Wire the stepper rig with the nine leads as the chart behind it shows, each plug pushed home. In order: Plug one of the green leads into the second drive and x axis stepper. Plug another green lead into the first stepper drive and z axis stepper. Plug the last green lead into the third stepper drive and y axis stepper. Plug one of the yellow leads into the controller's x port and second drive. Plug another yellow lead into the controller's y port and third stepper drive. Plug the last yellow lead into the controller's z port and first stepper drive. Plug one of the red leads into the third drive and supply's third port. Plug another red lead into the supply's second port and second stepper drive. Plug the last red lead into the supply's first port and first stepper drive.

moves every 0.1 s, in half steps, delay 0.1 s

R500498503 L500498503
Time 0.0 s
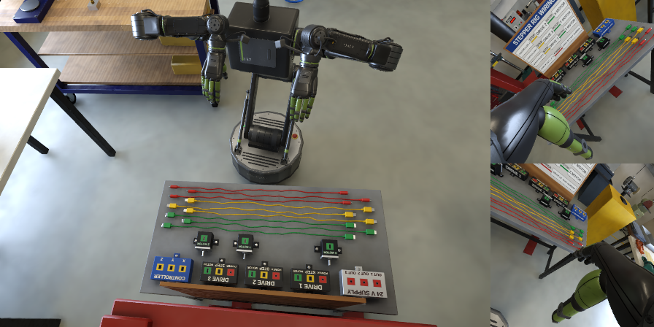C562 R464714449500600499472500404096t515488623i521606624m504606625r487607622l472604602e397676493 L533704417500600500529500596096t515512623i521394624m504394625r487393622l472396602e609688451

R500494503 L500492503
R500480503e500482500 L500480503e500482500
R500462503e500464500 L497464503e500464500
R499450501e500454500 L497450503e499454499
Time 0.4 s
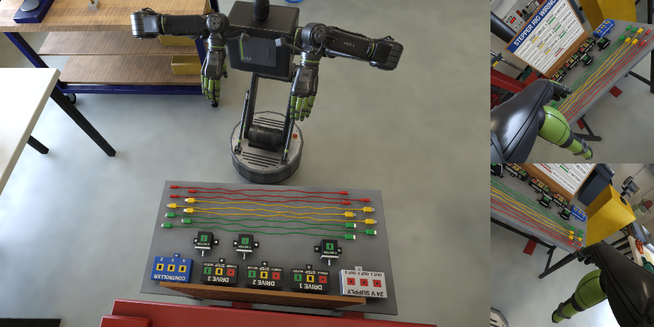C562 R464711450500600500472500404096t515488623i521606624m504606625r487607622l472604602e397674493 L533701417500600500529500596096t515512623i521394624m504394625r487393622l472396602e609687451

R497446503e501454501 L498444504e496452498
R498450504e500456503 L500448503e497456500
R498458504e500462500 L500458503e500460500
R500460503e499462499 L500460503e500460500
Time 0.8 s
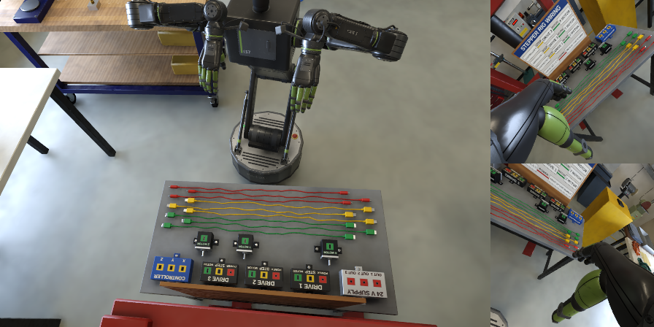C562 R464702449500600500472500404096t515488623i521606624m504606625r487607622l472604602e397664494 L533691417500600500529500596096t515512623i521394624m504394625r487393622l472396602e608677451

R500466503e499462499 L500464503e503462500
R500478503e497470497 L500476503e503470500
hold
hold
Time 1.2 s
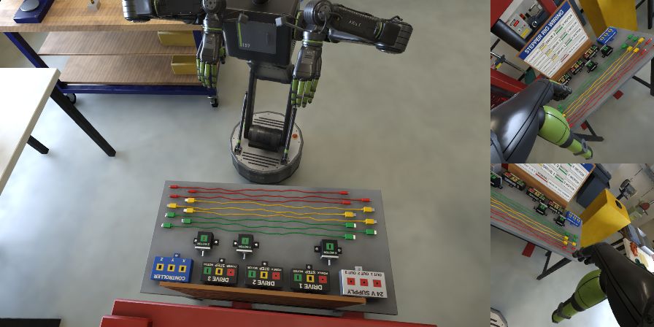C562 R464695449500600499472500404096t515488623i521606624m504606625r487607622l472604602e397656493 L533684417500600500529500596096t515512623i521394624m504394625r487393622l472396602e609669451

L498498504
hold
hold
hold
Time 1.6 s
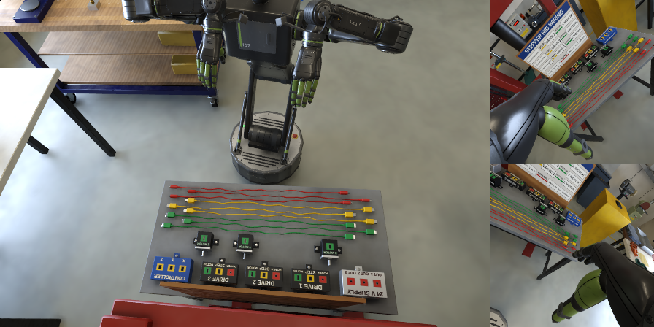C562 R464695450500600500472500404096t515488623i521606624m504606625r487607622l472604602e397656493 L533684417500600500529500596096t515512623i521394624m504394625r487393622l472396602e609669451

Li498500500m500512501r500507501l500501500
Li496500500m500543488r500533498l502518507
Li495500500m501558464r502561474l505549500
Lm502542455r502553453l507562474
Li498500500m502518467r504528453l505542454
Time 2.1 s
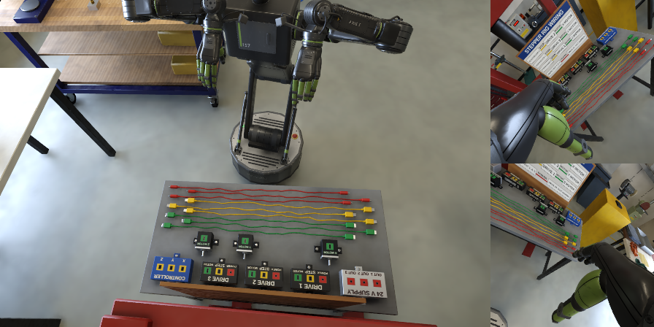C562 R464695449500600500472500404096t515488623i521606624m504606625r487607622l472604602e397656493 L533684417500600500529500596087t515512623i518395624m504426619r487417621l473408607e609669451

Lm501504486r502506474l503515462
Lm500502493r500501492l500499483
Lr500500495l501499494
Rm500499500 Lm500500497l501499496
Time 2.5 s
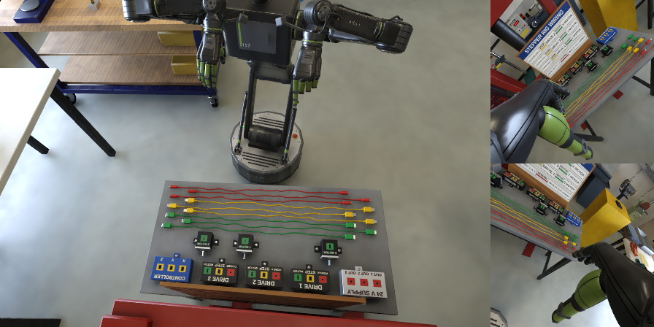C562 R464695450500600500472500404096t515488623i521606624m504606625r487607622l472604602e397656493 L533684417500600500529500596072t515512623i515395624m506456577r490460570l478462563e609669451

Ri498500500m500488501r500494501l500499500 Lr500500498l500500498
Ri496500500m500457488r500467498l502482507 Lr500500499l500500499
Ri495500500m502443464r502439474l505451500
Rm502458455r502446453l507438474
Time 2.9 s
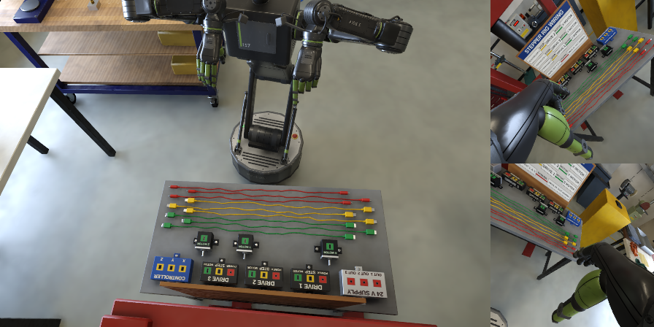C562 R464695450500600500472500404096t515488623i520606624m504597626r487602622l472603603e397656493 L533684417500600500529500596072t515512623i515394624m506456574r490460567l479461560e609669451

Ri498500500m502482467r504472453l505458454
Rl503485462
Rm500498493r500499492l500501483
Rr500500498l500502495
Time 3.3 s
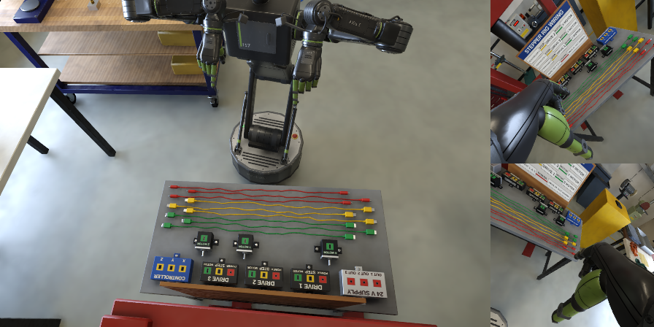C562 R464695450500600500472500404072t515488623i515605624m506544579r490540572l478538566e397656493 L533684417500600500529500596072t515512623i515394624m506456574r490460567l479461560e609669451

Rr500500498l500501497
R503500503502500496500r500500496l501500497
R511504506504500489500
R521510511507500481500
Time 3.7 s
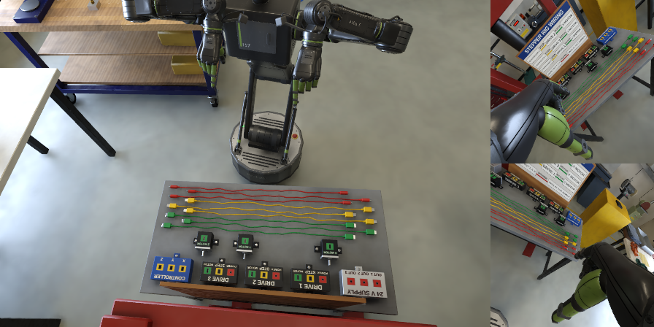C562 R464695450501600500472500404072t515488623i515606624m506543575r490540569l478539561e397656493 L533684417500600500529500596072t515512623i515394624m506456574r490460567l479461560e609669451

R529514515513502472500
R540516518516502464500
R550514523521504455500
R556510528527506449500
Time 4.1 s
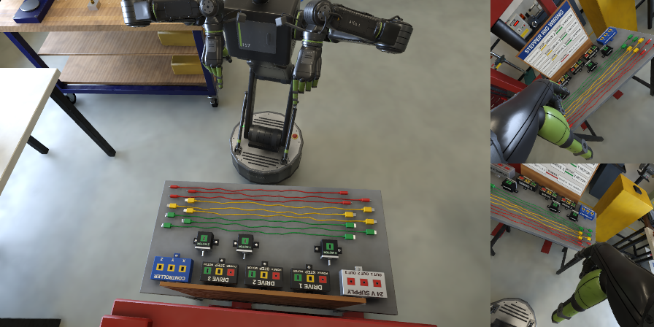C562 R472698452521597509472514405072t515488623i515606624m506543575r490540566l479539559e395661491 L533684417500600500529500596072t515512623i515394624m506456574r490460567l479461560e609669451

R560500532532510442500e483540493
R566488535540514433500e480548496
R567474537547518429500e482552495
R562458534554522425500
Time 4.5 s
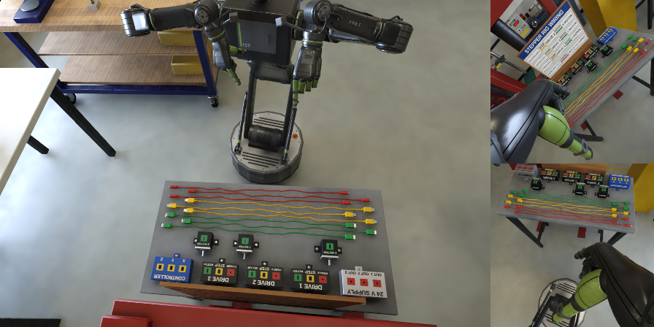C562 R485698458555580524478542412072t515488623i515606624m506543575r490540566l479539559e392670489 L533684417500600500529500596072t515512623i515394624m506456574r490460567l479461560e609669451

R552438526563524420500
R540420515572528415500
R523408499580532416500
R498400480589532413500
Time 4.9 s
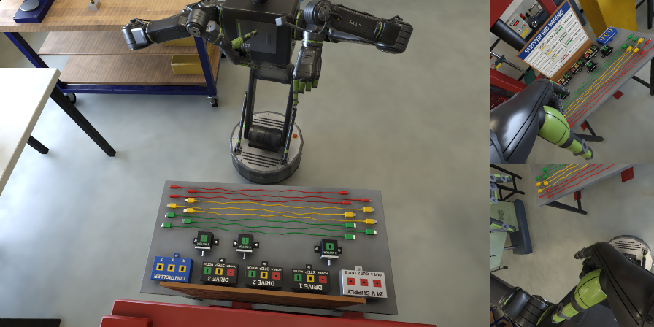C562 R501683465594513533507585448072t515488623i515606624m506543575r490540566l479539559e388683489 L533684417500600500529500596072t515512623i515394624m506456574r490460567l479461560e609669451

R472398456598532411500
R443404433606530409500
R416422411611528408500e485590529
R392452393613526408500e489586533
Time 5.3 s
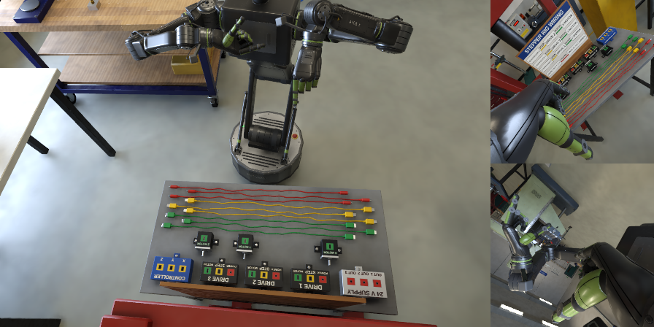C562 R495658454580441491560580505072t515488623i515606624m506543575r490540566l479539559e384698494 L533684417500600500529500596072t515512623i515394624m506456574r490460567l479461560e609669451

R370486383618524404500e492580542
R356520382617524402500e493572549
R354556392609524406500
R356584406601526408500
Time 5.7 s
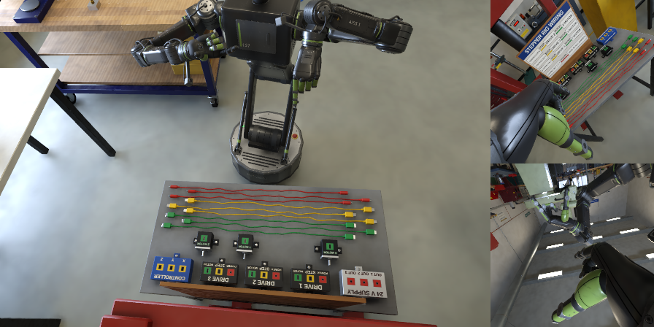C562 R471653430533436430594515531072t515488623i515606624m506543575r490540566l479539559e381714502 L533684417500600500529500596072t515512623i515394624m506456574r490460567l479461560e609669451

R367600431589528416500
R378606453580532424500
R395604475569536436500
R407600494561538446500
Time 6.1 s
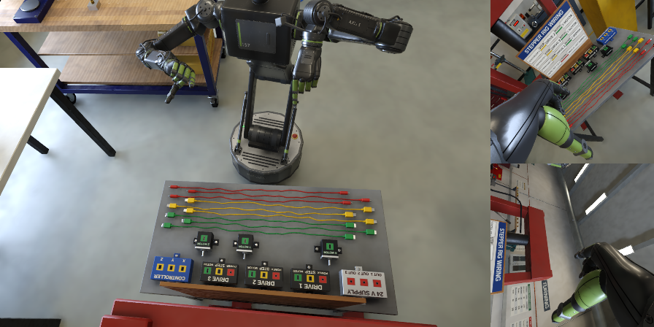C562 R436677409488502401577437489072t515488623i515606624m506543575r490540566l479539559e380724513 L533684417500600500529500596072t515512623i515394624m506456574r490460567l479461560e609669451

R417592509555538454500
R428582521548538463500e499510520
R434576531543538470500e502510514
R442570540540538473500e500508516
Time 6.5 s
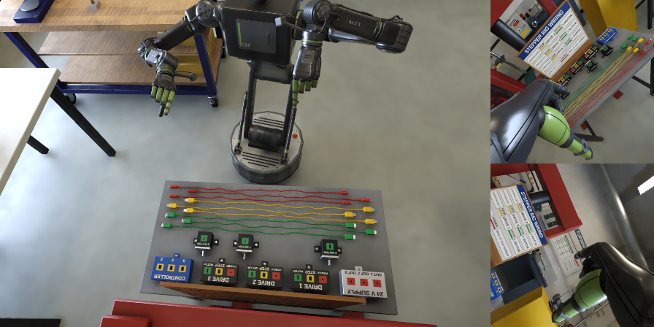C562 R418697409473544414546428448072t515488623i515606624m506543575r490540566l479539559e380727519 L533684417500600500529500596072t515512623i515394624m506456574r490460567l479461560e609669451

R450562547537536478500e501504513
R456556550535534482500e499504511
R461552553534532484500e498504510
R467544553529530485500e499502508
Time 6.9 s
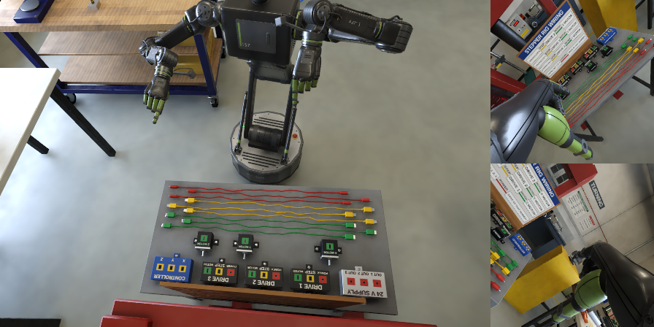C562 R404715420464574444511443418072t515488623i515606624m506543575r490540566l479539559e380728523 L533684417500600500529500596072t515512623i515394624m506456574r490460567l479461560e609669451

R473540554526526487500e501506510
R476534551525524492500
R480530547520522493500
R485522543519520494500e500500503
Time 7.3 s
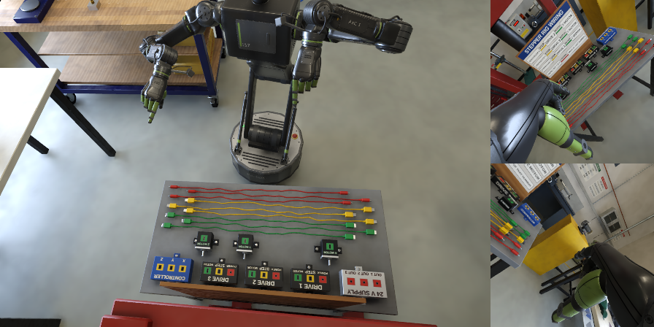C562 R398725432463587467489461409072t515488623i515606624m506543575r490540566l479539559e379729526 L533684417500600500529500596072t515512623i515394624m506456574r490460567l479461560e609669451

R488518537516516494500e503504500
R492514531513512497500
R493512525511510498500
R495506518507508499500
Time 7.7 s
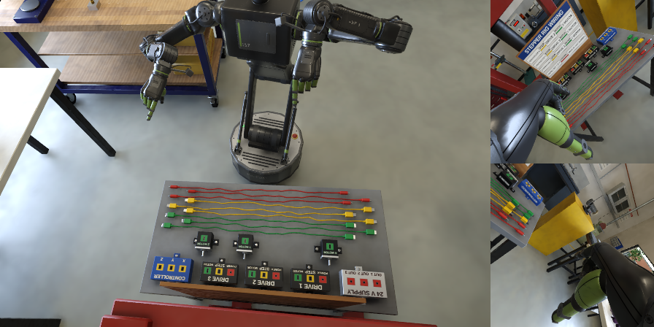C562 R395730441463591482476472407072t515488623i515606624m506543575r490540566l479539559e379729528 L533684417500600500529500596072t515512623i515394624m506456574r490460567l479461560e609669451

R498500510504504499500
R501498504
hold
hold
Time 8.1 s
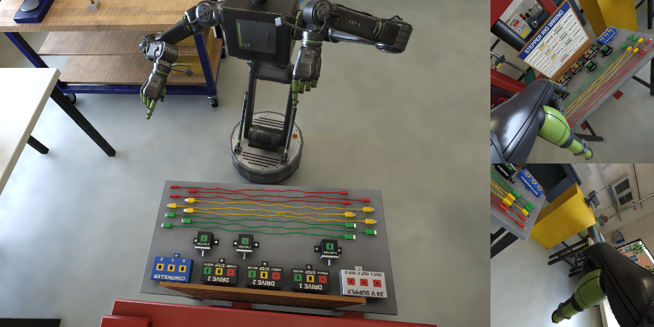C562 R394731443464592487472476407072t515488623i515606624m506543575r490540566l479539559e379728528 L533684417500600500529500596072t515512623i515394624m506456574r490460567l479461560e609669451

hold
hold
R501496504
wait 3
B502500501
B508501503
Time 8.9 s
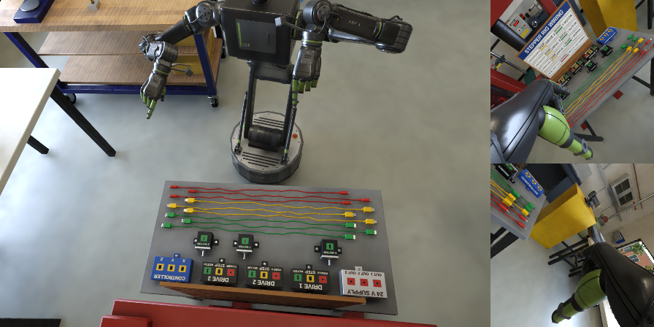C562 R394731444464592487473476407072t515488623i515606624m506543575r490540566l479539559e379728528 L533684417500600500529500596072t515512623i515394624m506456574r490460567l479461560e609669451

B516502506
R502500496 B525503508
B533503511
B539504514
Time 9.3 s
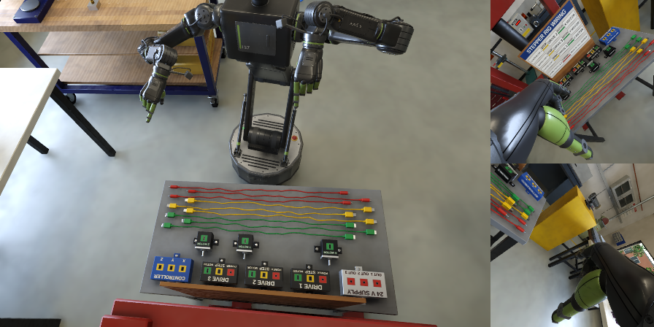C562 R395731437464592486474476407072t515488623i515606624m506543575r490540566l479539559e378728519 L534683413500600499527501596072t515512623i515394624m506456574r490460567l479461560e609669447

B544505516
B549506517
B553506518
B556507520
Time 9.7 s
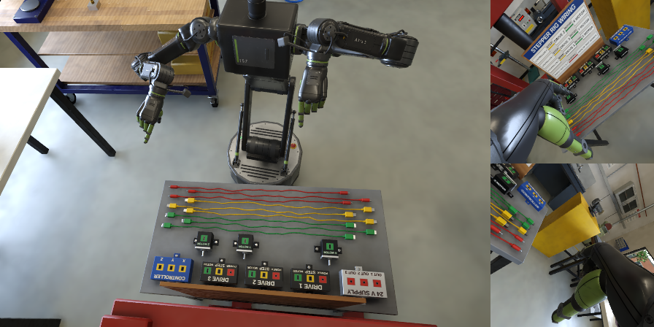C562 R396731412465592485478476405072t515488623i515606624m506543575r490540566l479539559e375728495 L536684394500600500523500597072t515512623i515394624m506456574r490460567l479461560e610669433

B557507520
B558506520
B557506520
B554506519
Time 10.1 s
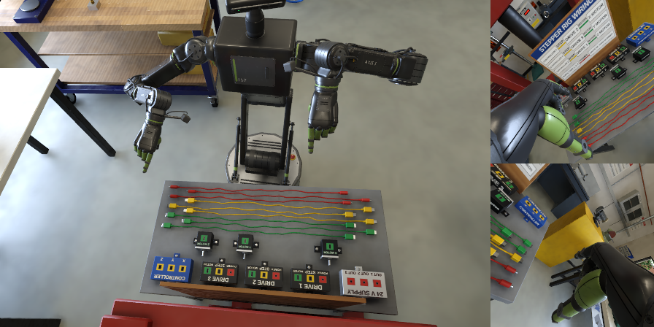C562 R399731384466592483483476404072t515488623i515606624m506543575r490540566l479539559e374728462 L539684374500600500517500598072t515512623i515394624m506456574r490460567l479461560e611669414

B552506518
B547505516
B541505515
B535504513
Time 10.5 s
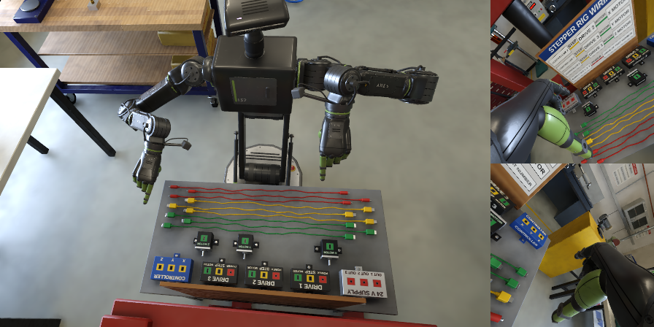C562 R404731352467592481489476403072t515488623i515606624m506543575r490540566l479539559e374728432 L545684350500600500511500599072t515512623i515394624m506456574r490460567l479461560e614669398

B528503510
B521502507
B513501504
hold
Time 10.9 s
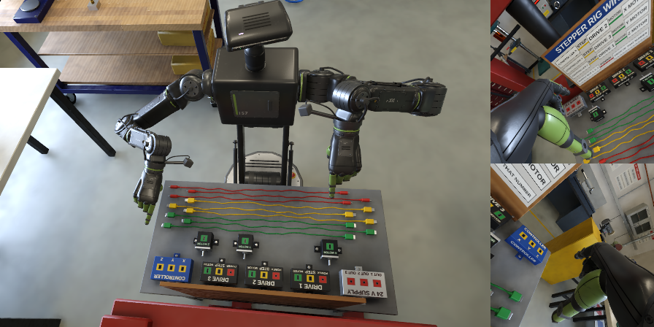C562 R407731336467592480493476403072t515488623i515606624m506543575r490540566l479539559e375728416 L548684339500600500508500600072t515512623i515394624m506456574r490460567l479461560e616669389

hold
hold
hold
hold
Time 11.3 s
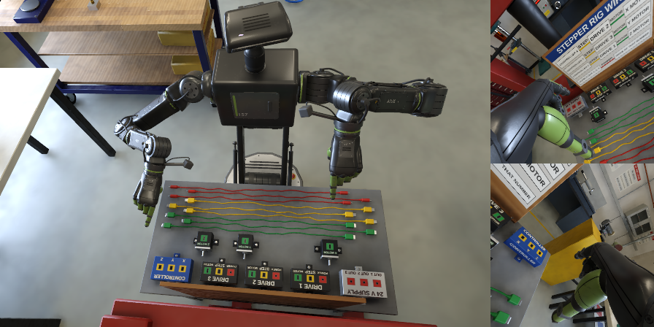C562 R407731336467592480493476403072t515488623i515606624m506543575r490540566l479539559e375728414 L548684339500600499508501600072t515512623i515394624m506456574r490460567l479461560e616669388

hold
hold
hold
hold
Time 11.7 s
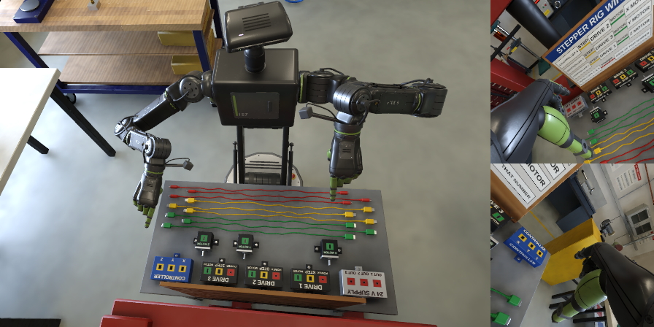C562 R407731335467592480493476403072t515488623i515606624m506543575r490540566l479539559e375728414 L548684338500600500508500600072t515512623i515394624m506456574r490460567l479461560e616669388

hold
R501508501502500506500t500506502i500494502 L510530494500500494500t500494502i500506502
R503518500506502510500t500512502i500489502 L517562483499500490500t500488501i500511501
R504528499509502513500t500511501i500488501 L523582477499500487500i500512501
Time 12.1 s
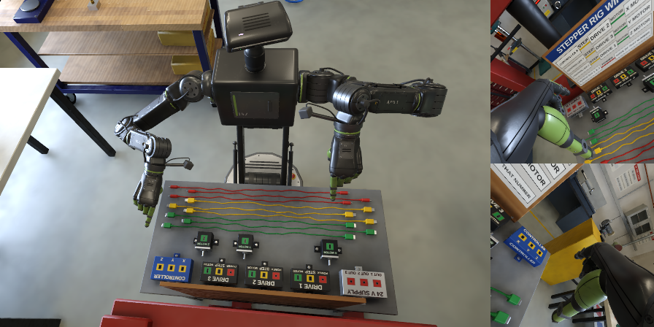C562 R407732335466592480493477403070t515489623i515604624m506543575r490540566l479539559e375729414 L549686338501600500508500600070t515511623i515396624m506456574r490460567l479461560e616670388

R507532499510502518500t500511500i500489500 L527590476501502486500t500489500i500511500
R507536502512502519500t500509499i500490499 L528594478500502484500t500489500i500512500
R504538502512502519500t500510500i500489500 L528594478500500484500t500488500i500512500e510530502
R504538502512502519500t500511500i500488500 L527594476500500484500t500488500i500511500
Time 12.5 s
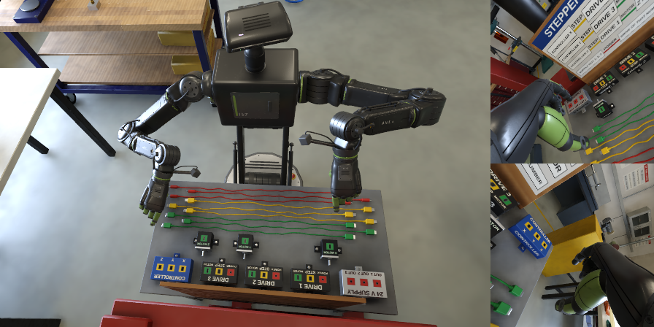C562 R408739335455588488494484402046t515504625i515588625m506543575r490540566l479539559e378731410 L555706332512599500508499600046t515496625i515413626m506456574r490460567l479461560e619678388

R504538502513502521500t500511500i500488500 L527594476500500484500t500490500i500512500
R506538500513502521500t500510500i500488500 L527596476500500484500t500490500i500511500
R504540499512502519500t500509500i500495500 L527592476500502484500t500491500i500505500
R506544500512502519500t500508500i500495500 L531592478498502483500t500497499i500506499
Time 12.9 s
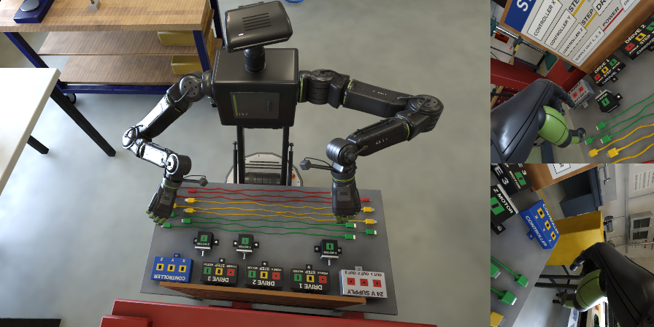C562 R408748335442581497494492400026t515517625i516573626m506543575r490540566l479539559e382734406 L561727326524597500508498600025t515482625i515428626m506456574r490460567l479461560e620685387

R504550502512502519500t501512497i501485496m500500498r500501499 L534592481500500482500t502479494i503525492m500500498r500500498l500500498e495526488
R503556500512502519500t500503500i500498500m500501500r500501500 L538592488500500479500t500495499i500506499m500500499r500500499l500500499e496522490
R501560501512502516500t501516496i502485496m500500499r500501499l500500499 L539592492499502477500t502477493i503519493m500500498r500499498l500500499e496526490
R501560501508502512500t499497501i499506502m500500501r500500501l500500501 L533594498499502477500t499508503i498486504m500500501r500500501l500500501e490530482
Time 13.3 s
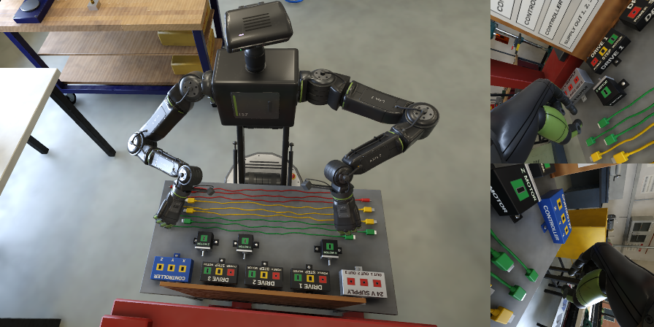C562 R409758335431572505493500400009t516528623i516562624m506543573r490540566l479539559e386739403 L569748321537593501509496600001t516467622i517445622m506456573r490460565l479461558e619691385

R501556501505502509500r500499500l500500501 L520594501498502480500e483532475
R500548503e510516502 L507582502498500486500
R500532503503500503500 L500562503501500492500
R500514503 L499530501
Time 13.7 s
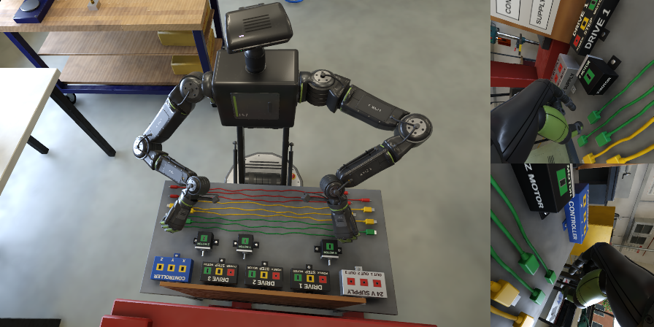C562 R409770335426566510491505401013t515527624i516566626m506543574r490540566l479539560e389743403 L575766321549587500509495599012t515472624i516434625m506456574r490460566l478461559e616697380

Rr500501500 L500510503499500499500
L500498503
hold
hold
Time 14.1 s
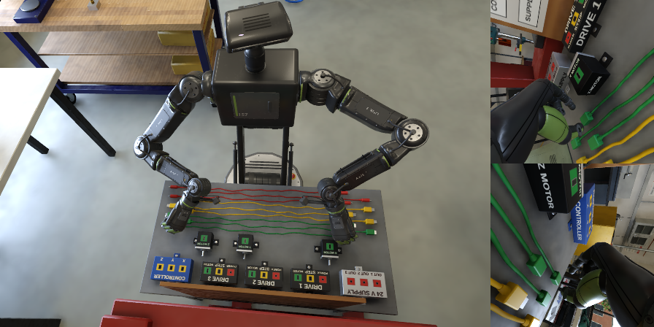C562 R409773335425565510491505401015t515525624i515568626m506543574r490540566l479539560e389743403 L575772321552586500509495600016t515475625i515432626m506456574r490460566l478461559e615699378

hold
R497498500 L499496501
L499494501
hold
hold
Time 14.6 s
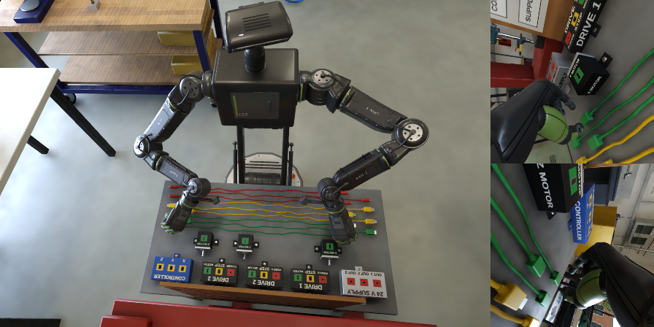C562 R409773335425566510491505401015t515525624i515568626m506543574r490540566l479539560e389743403 L575772321552586500509495600016t515475625i515432626m506456574r490460566l478461559e615699378

hold
R491512502499498501500 L511512504500508500500
R483524505499496501500 L520526504501516501500
R487528506500496500500 L517530504501512501500
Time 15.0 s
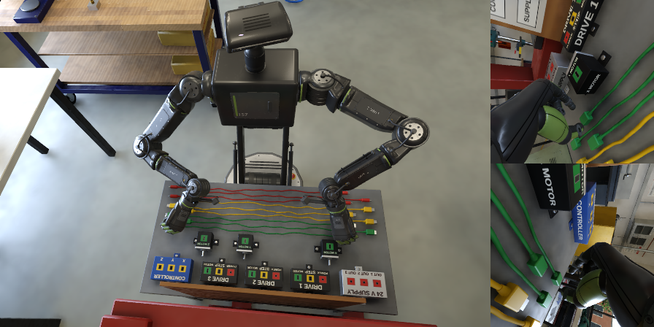C562 R407775335425565509492505400015t515525624i515568626m506543574r490540566l479539560e389743404 L576774321552586498513495599016t515475625i515432626m506456574r490460566l478461559e616699379

R496524504 L510528502500508500500
R499518501 L503518500
R499514501 L500510500
L499502499
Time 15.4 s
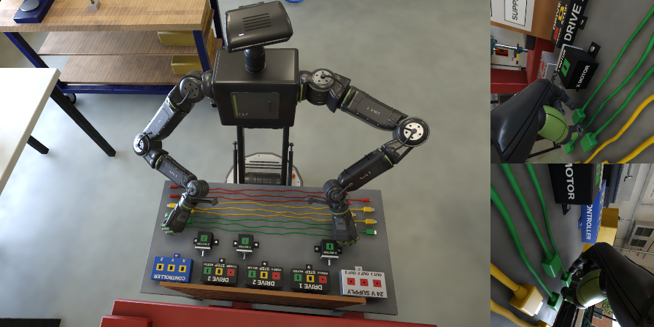C562 R406780335425565508493505400015t515525624i515568626m506543574r490540566l479539560e388744407 L578779320551586496518494598016t515475625i515432626m506456574r490460566l478461559e617701382

R500500503 L499500499
L497500497
L497502497
Ri500501499
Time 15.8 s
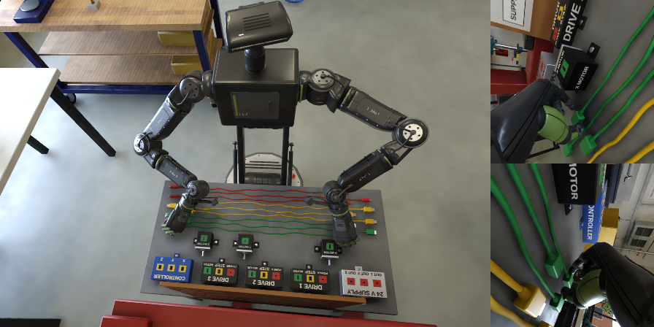C562 R406780335425565508493505400015t515525624i515568626m506543574r490540566l479539560e388744407 L578780320551586496518494598016t515475625i515432625m506456574r490460566l478461559e617702381

hold
hold
hold
Rt500505500i499497500 Lt500494500i500504500
Ri500497500
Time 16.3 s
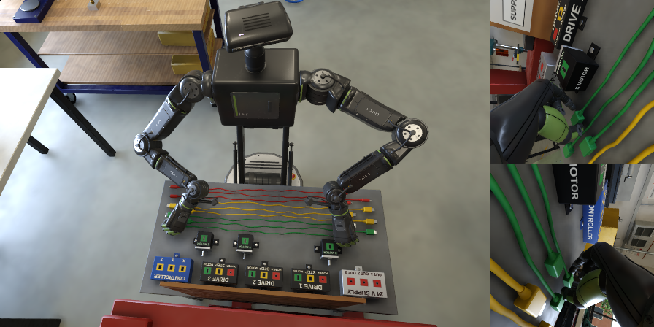C562 R406780335425565508493505400016t515525624i515569625m506543574r490540566l479539560e388744407 L578780319551586495518495598015t515475625i515433625m506456574r490460566l478461559e617702381

Rt500505500 Lt500494500i500505500
Rt500504500i500497500 Lt500495500i501506500
Rt500504500 Lt500495500i501506500
Rt500504500i500497500 Lt500499499i501503499
